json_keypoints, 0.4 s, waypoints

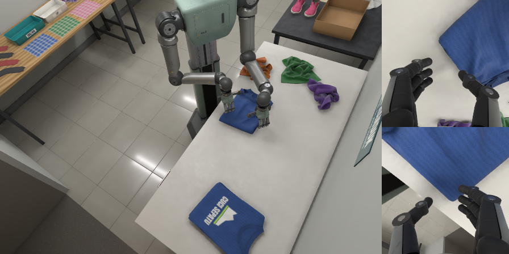R 346 -17 916, -3 3 -100, 99 -10 -4, 52, tips 0 -35 145, 23 34 147, 0 34 147, -23 34 146. L 536 121 913, -4 3 -100, -100 8 4, 52, tips 0 36 145, 23 -35 147, 0 -34 146, -23 -34 147. Base. Camera 1257 -408 2266, -54 7 -84, 34 93 -14
{"right": {"points": [350.2, -21.3, 1036.2, 310.4, -13.9, 917.7, 381.7, -20.9, 914.9], "thumb": [0.0, -35.4, 145.1], "index": [23.0, 34.0, 146.5], "middle": [0.0, 34.0, 146.7], "ring": [-23.0, 34.1, 146.5]}, "left": {"points": [540.2, 118.0, 1033.3, 499.7, 124.0, 914.9, 571.7, 118.2, 912.0], "thumb": [0.0, 35.9, 144.9], "index": [23.0, -34.5, 147.0], "middle": [0.0, -34.0, 146.4], "ring": [-23.0, -33.9, 146.8]}, "base": [0.0, 0.0, 0.000]}

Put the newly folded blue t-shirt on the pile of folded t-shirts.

{"right": {"points": [356.6, -46.3, 1022.5, 319.2, -20.7, 905.6, 380.6, -58.5, 900.1], "thumb": [0.0, -35.8, 145.1], "index": [23.0, 33.6, 146.5], "middle": [0.0, 34.3, 146.8], "ring": [-23.0, 34.0, 146.5]}, "left": {"points": [540.0, 87.7, 1020.5, 502.7, 112.2, 903.3, 565.1, 75.6, 898.3], "thumb": [0.0, 35.7, 144.9], "index": [23.0, -34.9, 147.0], "middle": [0.0, -33.9, 146.5]}, "base": [0.1, -0.1, 0.000]}
